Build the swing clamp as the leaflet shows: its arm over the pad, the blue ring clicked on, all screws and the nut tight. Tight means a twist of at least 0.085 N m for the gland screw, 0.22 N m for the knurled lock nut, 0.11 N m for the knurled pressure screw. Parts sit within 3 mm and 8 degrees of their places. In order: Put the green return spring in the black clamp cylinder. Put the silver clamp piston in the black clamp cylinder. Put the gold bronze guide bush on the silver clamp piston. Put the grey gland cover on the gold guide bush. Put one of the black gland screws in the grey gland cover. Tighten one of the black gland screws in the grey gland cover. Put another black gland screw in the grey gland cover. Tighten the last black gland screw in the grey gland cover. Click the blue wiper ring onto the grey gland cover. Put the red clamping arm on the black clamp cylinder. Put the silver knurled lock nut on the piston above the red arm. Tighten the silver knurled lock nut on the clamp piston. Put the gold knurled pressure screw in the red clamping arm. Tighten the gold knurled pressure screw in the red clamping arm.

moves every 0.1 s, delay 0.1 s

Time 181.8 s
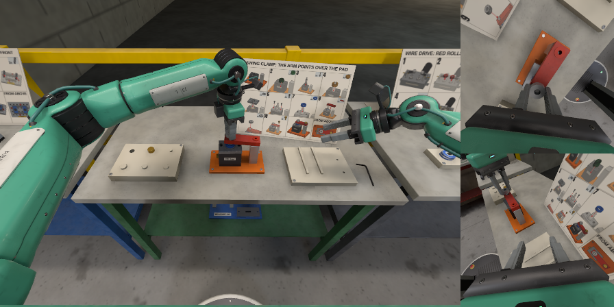C546 R572603367427559534542500591052e655571264 L499605370500600501523501403030e415561330 E500546

L499500499500556499500
L499500499501556499500
L500500499501556499500
L500500499501556499500
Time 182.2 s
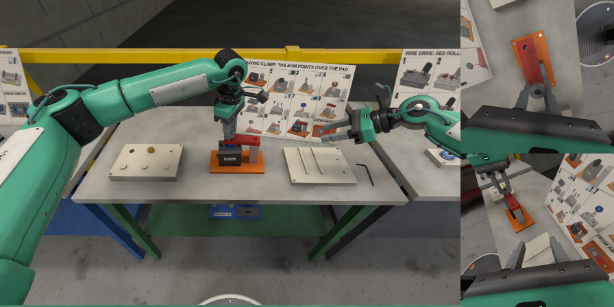C546 R572603366427559534542500591052e655571264 L499605370500600501445501416030e415561330 E500546

L500500499501555499500
L500500499501556499500
L500500499501556499500
L500500499500556499500
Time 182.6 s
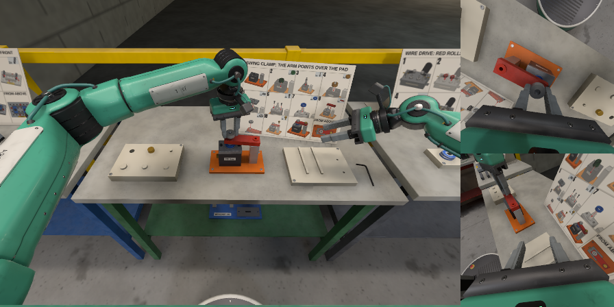C546 R572603367427559534542500591052e655571264 L499605370500600501402500482030e415560330 E500546

L500500499500556499500
L500500499501556499500
L500500499501552499500
L499500499501533499500
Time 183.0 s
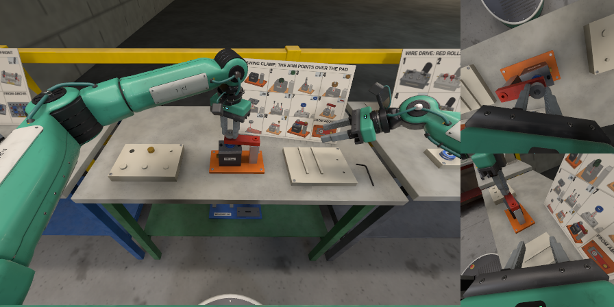C546 R572603366427559534542500591052e655571264 L499605370500600501426500567030e415559330 E500546

L499500499500513499500
hold
hold
hold
